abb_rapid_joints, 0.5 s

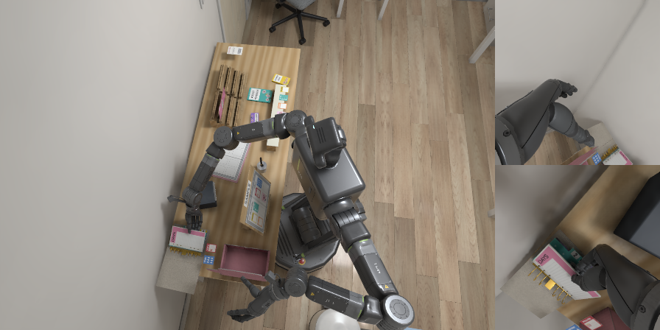R joints 70 22 -96 58 90 -44 145, 615 -72 53, 39 79 -48, -10 -48 -87, 0, tips 14 42 124, 17 55 125, 4 54 125, -12 52 121, -27 51 109. L joints 0 105 16 129 62 -52 129, 465 325 465, 62 -54 -58, -64 -77 2, 96, tips 15 12 123, 21 -106 124, 4 -106 125, -13 -107 122, -28 -104 102. Torso joints 375. Base. Camera 385 420 1705, -8 -40 -91, -94 33 -6
T_ROB_R: MoveAbsJ [70.2,22.3,-96.4,58.1,89.8,-44.4,145.2], vmax, fine, tool0;
T_ROB_R: g_MoveTo 0.0;
T_ROB_R: Set_thumb [14.2,42.2,124.1];
T_ROB_R: Set_index [16.7,55.1,125.2];
T_ROB_R: Set_middle [3.5,53.6,124.8];
T_ROB_R: Set_ring [-12.3,51.8,121.5];
T_ROB_R: Set_little [-27.3,51.0,108.7];
T_ROB_L: MoveAbsJ [0.0,105.1,16.2,128.6,61.6,-52.0,128.8], vmax, fine, tool0;
T_ROB_L: g_MoveTo 96.0;
T_ROB_L: Set_thumb [15.0,12.0,123.1];
T_ROB_L: Set_index [21.1,-105.6,124.2];
T_ROB_L: Set_middle [4.0,-106.2,125.3];
T_ROB_L: Set_ring [-12.6,-106.9,121.5];
T_ROB_L: Set_little [-28.1,-104.4,102.2];
Set_torso [375.1];
Set_base [0.0,0.0,0.0];

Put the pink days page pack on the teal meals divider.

T_ROB_R: g_MoveTo 9.8;
T_ROB_R: Set_thumb [15.2,33.0,124.5];
T_ROB_R: Set_index [19.7,62.2,125.7];
T_ROB_R: Set_middle [3.7,61.2,125.0];
T_ROB_R: Set_ring [-12.2,60.0,121.6];
T_ROB_R: Set_little [-27.3,58.6,108.6];
T_ROB_L: MoveAbsJ [0.0,105.2,16.3,128.6,61.6,-52.0,128.8], vmax, fine, tool0;
Set_base [0.2,0.0,0.0];
